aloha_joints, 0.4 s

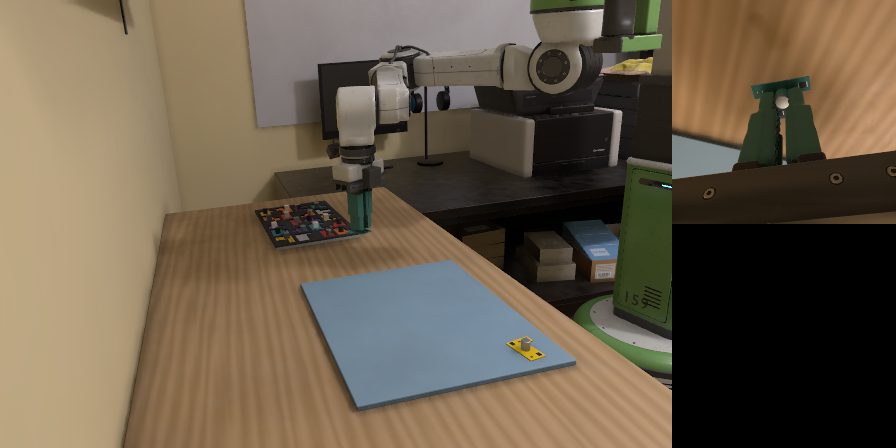R joints 70 90 -99 129 84 -83 -46, 746 -105 68, 0 0 -100, -96 -28 0, 10. Torso joints 388. Base. Camera 1226 793 404, -41 -86 -32, -89 45 -6
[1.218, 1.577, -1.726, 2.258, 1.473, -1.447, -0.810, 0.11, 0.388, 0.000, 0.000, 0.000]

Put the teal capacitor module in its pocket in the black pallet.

[1.408, 1.597, -1.747, 2.186, 1.486, -1.414, -1.470, 0.07, 0.393, 0.000, 0.000, 0.000]
